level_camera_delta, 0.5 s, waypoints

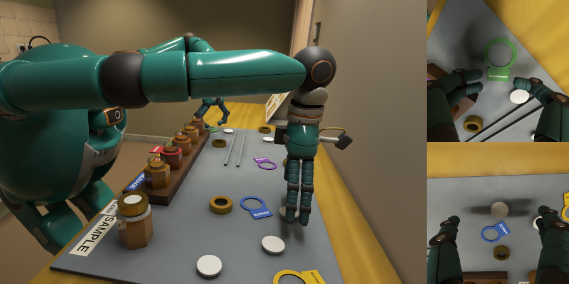R 161 269 434, 0 100 1, -16 0 -99, 126, tips 0 -75 146, 12 74 147, -12 74 146. L 4 302 962, -1 100 0, 87 1 49, 46, tips 0 32 130, 12 -30 130, -12 -31 130. Base. Camera 330, 1 36 93, 100 -2 0

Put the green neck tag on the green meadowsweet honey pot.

R500501500t500500499i500499500m500499500 L500522502500501500499t500500500i500500501m500500499 B500500500
